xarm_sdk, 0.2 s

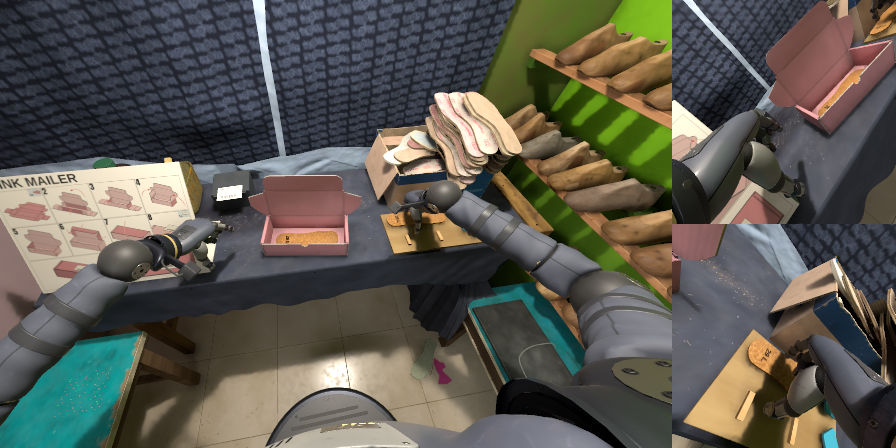R 585 -331 794, -1 -13 -99, 100 -2 -1, 53, tips 15 0 125, 15 93 126, 6 44 75, -10 40 66, -21 39 60. L 540 211 847, 23 -14 -96, -84 46 -27, 61, tips 15 5 124, 15 -99 126, 6 -44 75, -10 -40 66, -21 -39 59. Base. Head -10 50. Camera 126 -14 1376, 63 -11 -77, -17 -98 0
right.set_servo_cartesian([585.3, -331.3, 793.6, -179.7, 7.5, 88.7])
right.set_gripper_position(473)
right.move_thumb(15.1, 0.2, 124.7)
right.move_index(15.1, 93.5, 125.5)
right.move_middle(6.5, 43.7, 74.6)
right.move_ring(-9.9, 40.3, 66.0)
right.move_little(-21.3, 39.1, 59.6)
left.set_servo_cartesian([540.3, 211.3, 847.1, -164.3, -0.3, -119.0])
left.set_gripper_position(543)
left.move_thumb(15.2, 4.9, 124.4)
left.move_index(15.1, -98.8, 125.6)
left.move_middle(6.0, -43.9, 74.7)
left.move_ring(-9.7, -39.8, 65.7)
left.move_little(-21.3, -38.7, 59.3)
base.move(0.0, 0.0, 0.0)
head.move(-10.1, 49.9)

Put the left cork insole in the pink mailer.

right.set_servo_cartesian([601.1, -333.2, 783.8, -180.0, 7.5, 88.6])
right.set_gripper_position(476)
right.move_thumb(15.2, -0.2, 124.4)
right.move_index(15.1, 93.6, 125.5)
right.move_middle(6.5, 43.7, 74.9)
right.move_ring(-10.1, 40.3, 66.7)
right.move_little(-20.5, 38.7, 59.7)
left.set_servo_cartesian([540.2, 211.3, 847.1, -164.2, -0.4, -119.0])
left.set_gripper_position(540)
left.move_thumb(14.7, 4.6, 124.4)
left.move_index(15.1, -98.7, 125.7)
left.move_middle(6.0, -44.0, 74.8)
left.move_ring(-9.8, -39.8, 65.7)
left.move_little(-20.9, -38.7, 59.9)
